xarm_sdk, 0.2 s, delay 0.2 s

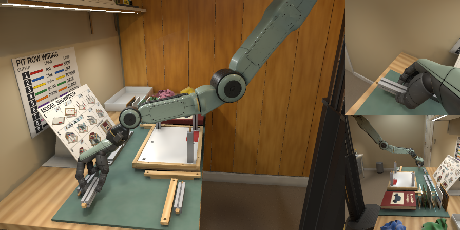R 735 289 71, -4 34 -94, 100 10 0, 19, tips 20 37 148, 31 74 150, 9 75 150, -13 52 68. Base. Camera 329 914 581, 19 -92 -36, -98 -19 -3
arm.set_servo_cartesian([735.4, 289.3, 70.7, -179.9, -20.2, 95.7])
arm.set_gripper_position(137)
arm.move_thumb(19.6, 37.2, 148.3)
arm.move_index(31.0, 74.4, 149.8)
arm.move_middle(8.6, 75.2, 149.7)
arm.move_ring(-13.3, 52.2, 67.5)
base.move(0.0, 0.0, 0.0)

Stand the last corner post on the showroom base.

arm.set_servo_cartesian([725.8, 268.9, 117.2, -185.7, -13.6, 103.1])
arm.set_gripper_position(24)
arm.move_thumb(22.6, 60.2, 140.3)
arm.move_index(29.0, 62.4, 145.8)
arm.move_middle(7.6, 64.2, 144.7)
arm.move_ring(-13.3, 51.6, 67.5)
